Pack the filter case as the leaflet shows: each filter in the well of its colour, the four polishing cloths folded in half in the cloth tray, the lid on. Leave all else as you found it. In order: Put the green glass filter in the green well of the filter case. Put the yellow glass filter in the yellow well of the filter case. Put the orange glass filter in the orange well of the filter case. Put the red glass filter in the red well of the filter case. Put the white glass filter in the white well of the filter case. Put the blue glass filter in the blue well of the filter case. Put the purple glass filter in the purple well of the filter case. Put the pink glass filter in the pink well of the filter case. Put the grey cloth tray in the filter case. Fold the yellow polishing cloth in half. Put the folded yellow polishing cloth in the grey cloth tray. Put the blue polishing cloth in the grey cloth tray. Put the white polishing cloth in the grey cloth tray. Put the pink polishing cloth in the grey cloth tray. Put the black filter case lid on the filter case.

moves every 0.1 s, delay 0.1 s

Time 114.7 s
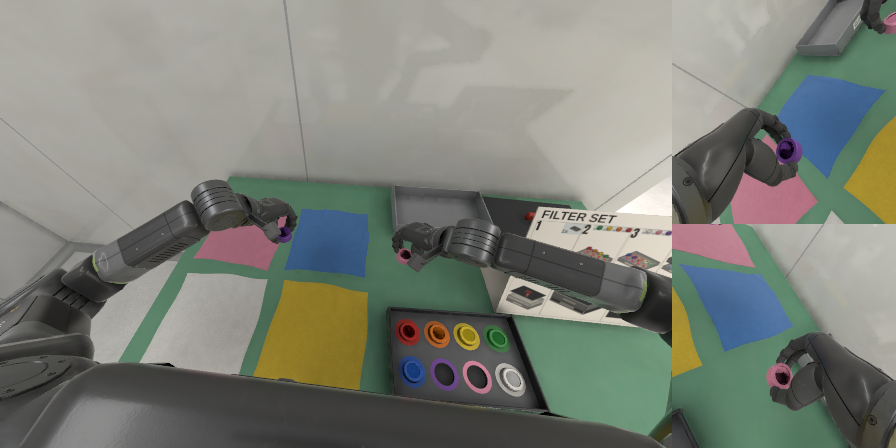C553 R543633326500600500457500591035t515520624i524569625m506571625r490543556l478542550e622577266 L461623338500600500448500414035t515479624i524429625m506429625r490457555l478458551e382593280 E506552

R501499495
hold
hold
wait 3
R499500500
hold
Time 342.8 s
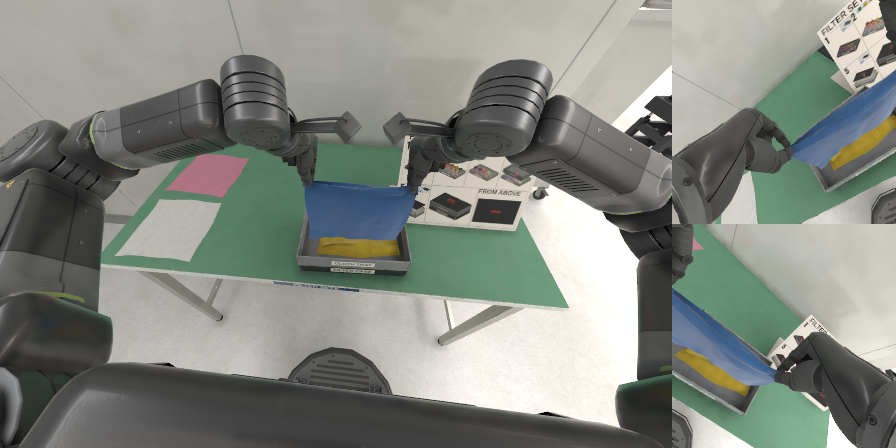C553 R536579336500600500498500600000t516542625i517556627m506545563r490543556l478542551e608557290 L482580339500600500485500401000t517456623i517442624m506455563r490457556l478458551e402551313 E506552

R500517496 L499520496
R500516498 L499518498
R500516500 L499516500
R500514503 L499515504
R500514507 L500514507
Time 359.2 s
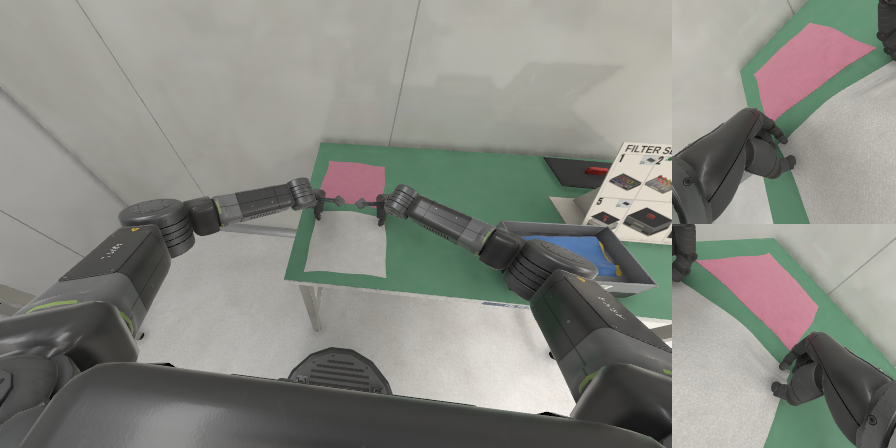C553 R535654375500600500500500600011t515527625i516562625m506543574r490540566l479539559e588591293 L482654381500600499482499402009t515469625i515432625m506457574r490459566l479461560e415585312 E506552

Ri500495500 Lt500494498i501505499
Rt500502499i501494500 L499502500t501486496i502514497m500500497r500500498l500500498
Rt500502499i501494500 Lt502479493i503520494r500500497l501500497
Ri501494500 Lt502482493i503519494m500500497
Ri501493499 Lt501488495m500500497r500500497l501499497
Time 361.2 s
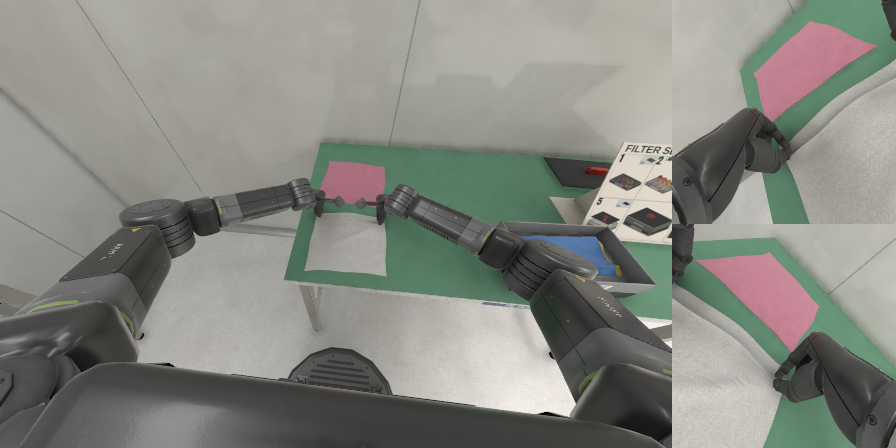C553 R535654375500600499500501600000t515533625i518545624m506544564r490541557l479541552e588591293 L481655381500600499482499402000t516454622i517445623m507455563r490457556l478458551e415585312 E506552

R501500500m500501499r500501499l500501499 L501498499
R501498500t503525491r500501499 L501496499i501514494
R501496500r500502499 L500494500
R501494500 L500492500
R500490498 L499490498
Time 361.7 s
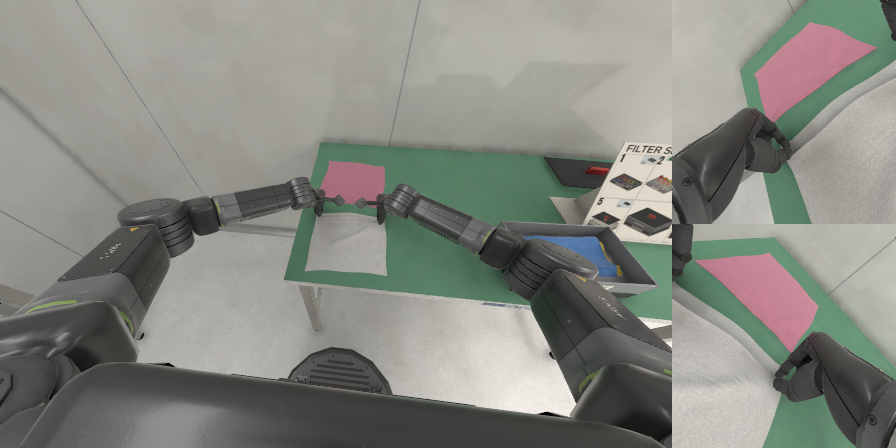C553 R535654375500600499500501600000t515534625i518546624m506545563r490543556l478542551e588591292 L481654380500600499482499402000t516454622i517445623m507455563r490457556l478458551e415584312 E506552

R500486497 L499487497t499506502i499495502m499501512r500502510l501502508
R500485496 L499485497t499503502i499498502
R501485497 L500485497t499502502
R500486497 L500486496i500503500
R500486497 L499487497i500505500
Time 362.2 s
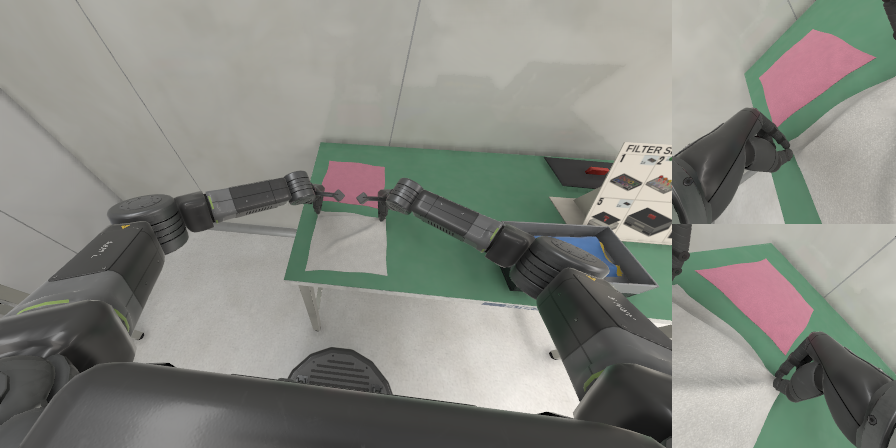C553 R536648374500600500500500600000t515534625i518546624m506545563r490543556l478542551e590589293 L481648380500600499482499402000t515457624i516442625m506456574r490459566l479461559e413582312 E506552

R500491498 L499491498
Re501495502 Li501505500
R500499499 Lt501493498i501507498m500500499
L501499499t502484495i503515494m501500497r500500497l500500498
Lt501490497i501509497l501500497
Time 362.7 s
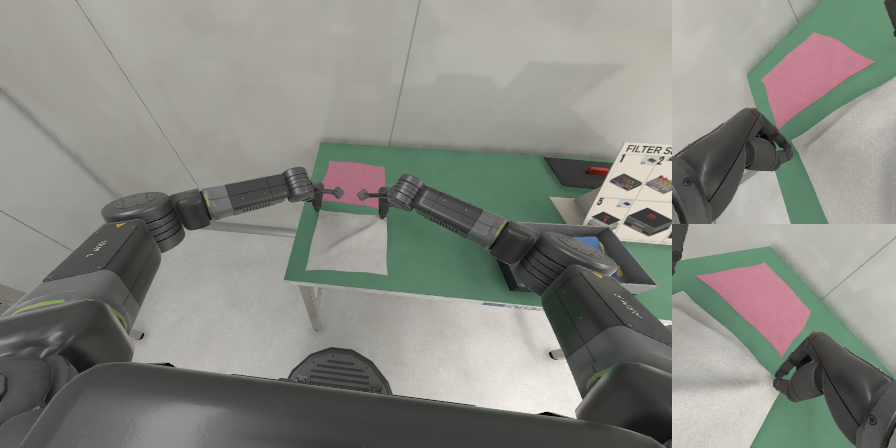C553 R535645374500600500500500600000t515534625i518546624m506545563r490543556l478542551e591587293 L481645379500600499482499402000t515458624i516447626m506456574r490459566l479461559e411581312 E506552

R500499499 L500499499t501495498i501504498m500500497r500500497
Lt501496498m500500497r500500497l500500498
Lt501498499i501502499
L501501499t500509501i499493501m500500501r500500501l500500501
L503503499t500521501i498481501m500500504r500500503l500500503
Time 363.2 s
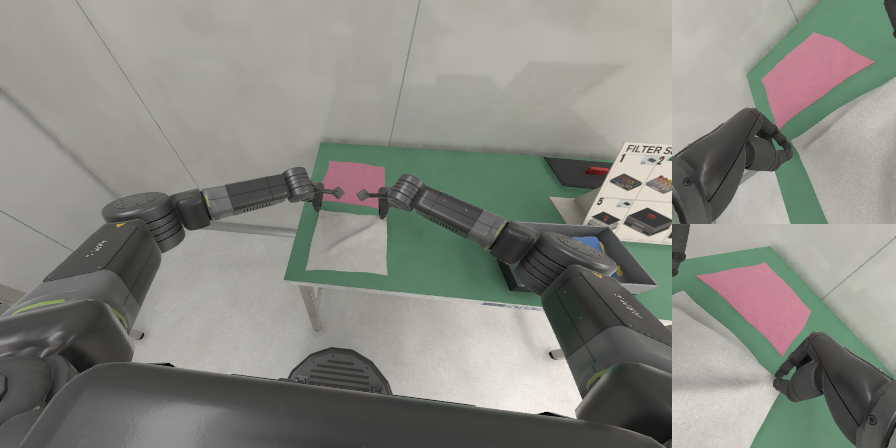C553 R535645374500600500500500600000t515534625i518546624m506545563r490543556l478542551e591587293 L481645379500600499482499402000t515458624i517446626m506456569r490460561l479460555e411581312 E506552

L504504499t500525500i498478500m500500505r499499504l500500504
L504504500500501500500m500500502r500500502l500500502
L503504500t500508499m500500501r500500502l500500501
L503504499
L503503499
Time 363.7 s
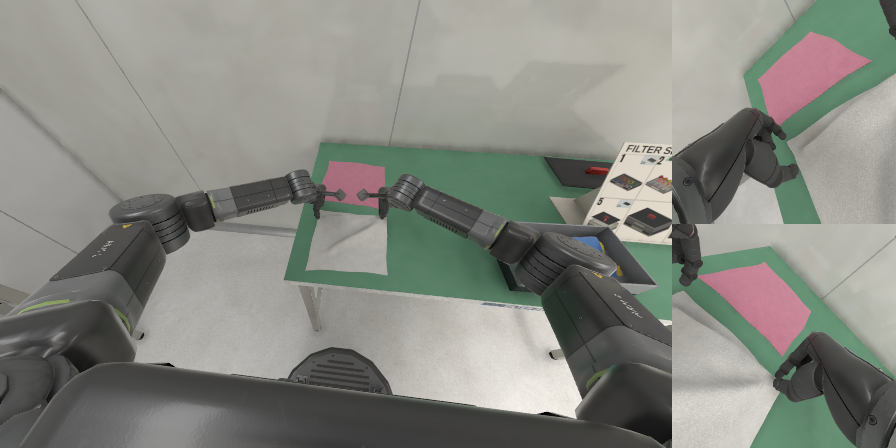C553 R535645374500600500500500600000t515534625i518546624m506545563r490543556l478542551e591587293 L483648379500600499481499402028t515483624i515423626m506456574r490459566l479461559e413582312 E506552

L504504499i500501500
L504504499
L503505499
L501506499
L501508499500501500500
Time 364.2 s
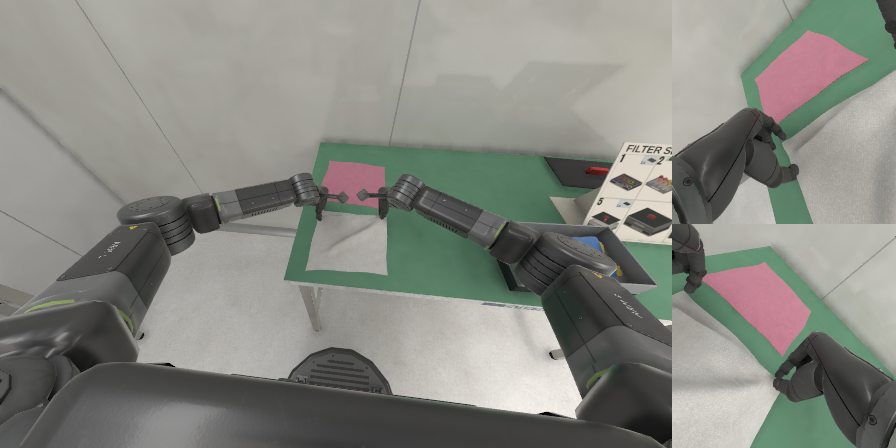C553 R535645374500600500500500600000t515534625i518546624m506545563r490543556l478542551e591587293 L484650379500600499481499402028t515483624i515423626m506456574r490459566l479461559e415583312 E506552

L500508499
L500508500
L500507499
L500506499
hold
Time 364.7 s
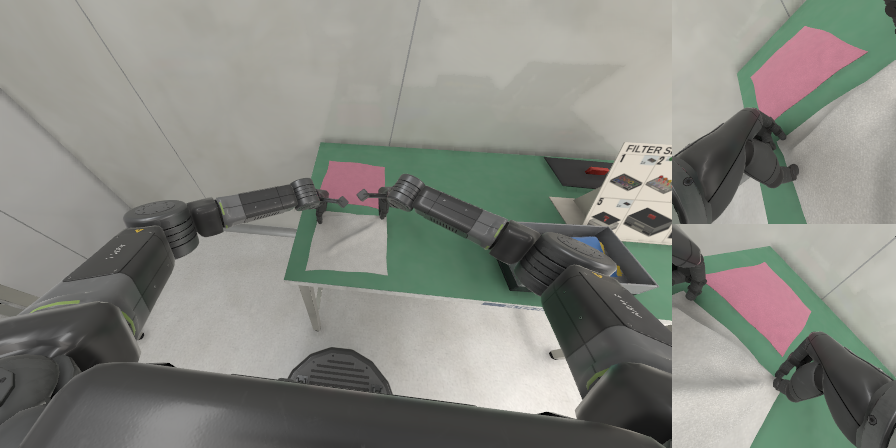C553 R535645374500600500500500600000t515534625i518546624m506545563r490543556l478542551e591587293 L484654380500600499480499402028t515483624i515424626m506456574r490459566l479461559e416586312 E506552

L500503498
R500499500
Li500499499
Lt500498500i500503499
Lt500495500i500505500
Li501504500
Li501504500
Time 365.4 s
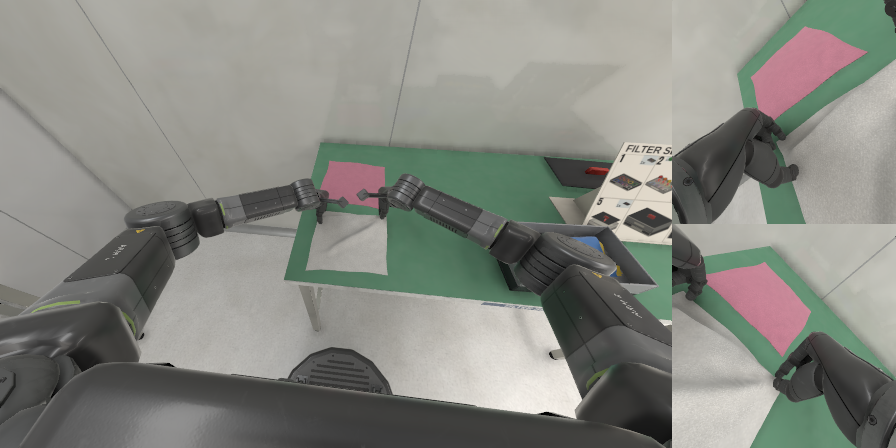C553 R535645374500600500500500600000t515534625i518546624m506545563r490543556l478542551e591587293 L485655380500600500480500402027t514483624i514424625m506456574r490459566l479461559e416586312 E506552

Lt501496500i501505500
Lt500496500
Lt500495500
Lt500495500i500506500
hold
Lt501495500i501502500
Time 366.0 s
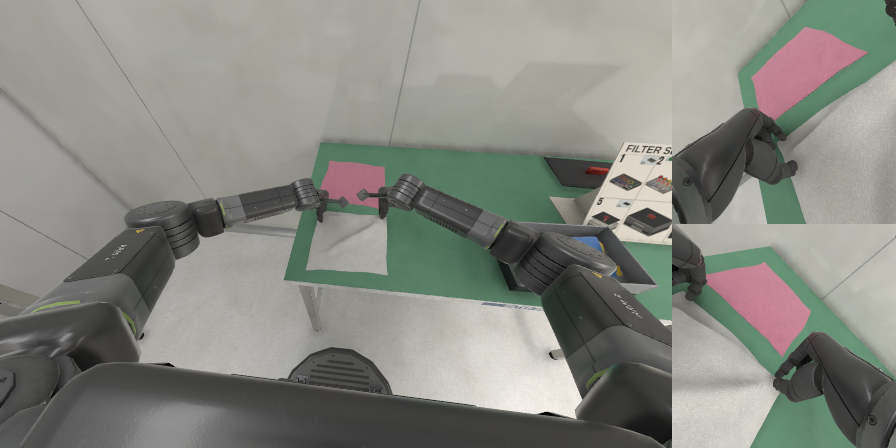C553 R535645374500600500500500600000t515534625i518546624m506545563r490543556l478542551e591587293 L485655380500600500480500402021t515477625i514425626m506456574r490459566l479461559e416586312 E506552

Lt500495500
Lt500495500
Lt500495500
Lt500494500
Lt500494499
Li500505499
Lt501486496i501513498m500500498r500500498l500500499
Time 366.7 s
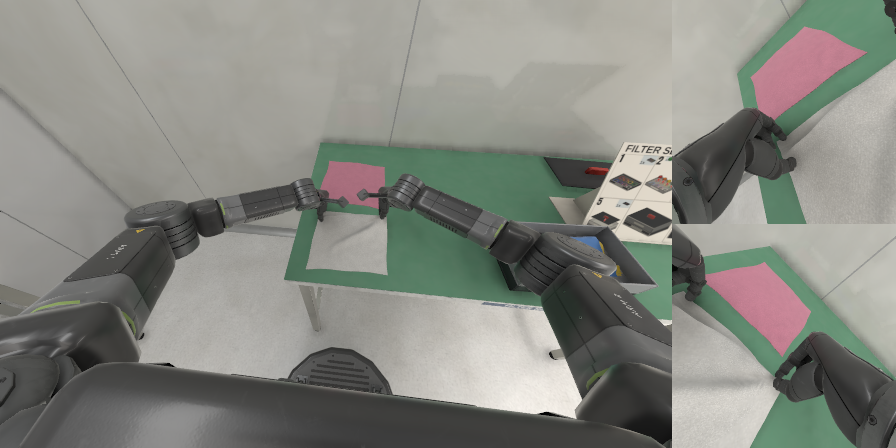C553 R535645374500600500500500600000t515534625i518546624m506545563r490543556l478542551e591587294 L485654380500600499480499402016t515472625i515425626m507456574r490459566l479461559e417586312 E506552

Lt502479493i503521495m500500497r500500497l501500497
Lt502480492i503522494m500500497r500500497
Lt501488495i502516495m500500497r500500497l501499497
Lm500500497r500500497
Lt501493498m500500497r500500497l500500498
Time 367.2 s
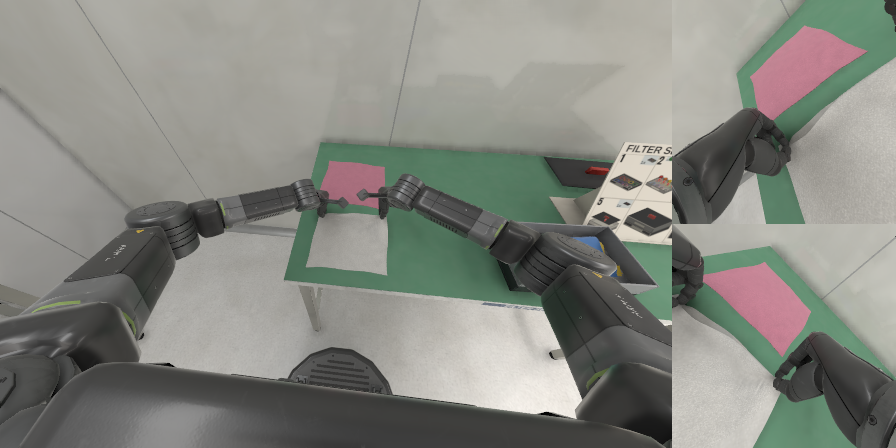C553 R535645374500600500500500600000t515534625i518546624m506545563r490543556l478542551e591587293 L485655380500600499480499402000t516454620i516440623m507456570r490459562l479460556e417586312 E506552

Lt501492497i502511496m500500497r500500497l500500498
Lt501492497i502512496m500500497l500500498
Lt501491497m500500497r500499497l500499498
Lm500500497l500499498
L499500498i502513496m500499498
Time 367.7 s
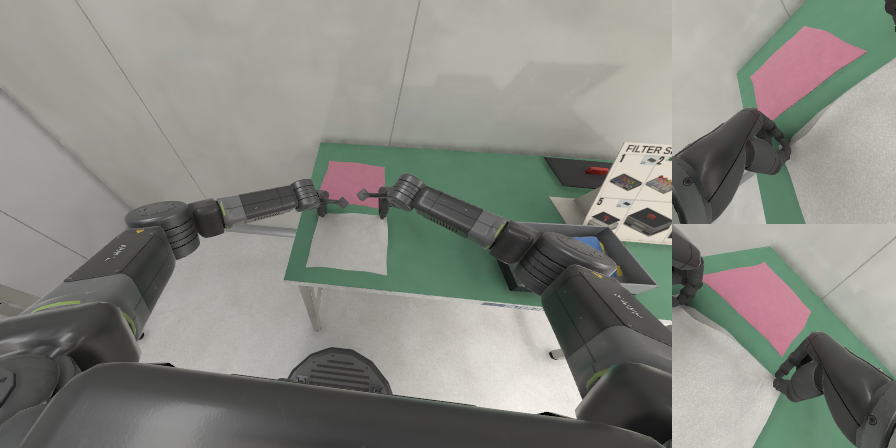C553 R535645374500600500500500600000t515534625i518546624m506545563r490543556l478542551e591587293 L485655380500600499480499402000t516453620i516440623m507456565r490459558l479459552e417586312 E506552

L499498498t501490496m500499498r499499499l500499499
R500498499 L499496498i502514495
L500495499t501491496r499499499
R500497499 L500491499i502512495r500499499
R500497499 L498486498i502513495
